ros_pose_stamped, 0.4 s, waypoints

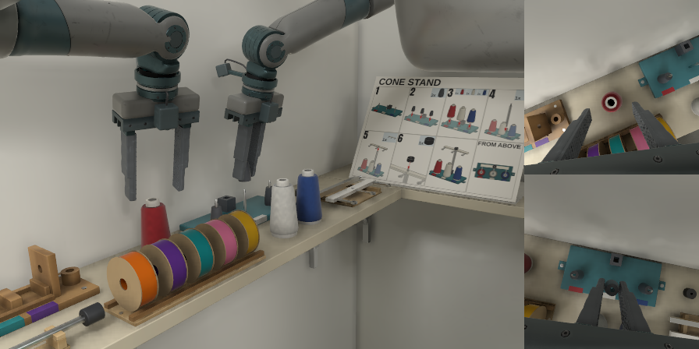R 641 -71 110, 24 7 -97, 26 -97 0, 26. L 577 165 137, 26 -2 -97, -6 -100 0, 76. Base. Camera -198 538 365, 76 -60 -25, -62 -78 -4
right_pose: {position: {x: 0.6408, y: -0.0707, z: 0.1099}, orientation: {x: -0.983, y: -0.129, z: -0.126, w: 0.017}}
right_gripper: {position: 0.0261}
left_pose: {position: {x: 0.5767, y: 0.1647, z: 0.1371}, orientation: {x: 0.991, y: -0.030, z: 0.132, w: 0.004}}
left_gripper: {position: 0.0756}
base: {forward: 0.0000, left: 0.0000, turn_left: 0.000}

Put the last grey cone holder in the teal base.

right_pose: {position: {x: 0.6456, y: -0.0730, z: 0.1012}, orientation: {x: -0.986, y: -0.102, z: -0.130, w: 0.014}}
right_gripper: {position: 0.0160}
left_pose: {position: {x: 0.5766, y: 0.1648, z: 0.1371}, orientation: {x: 0.991, y: -0.030, z: 0.132, w: 0.004}}
base: {forward: 0.0000, left: -0.0001, turn_left: 0.000}
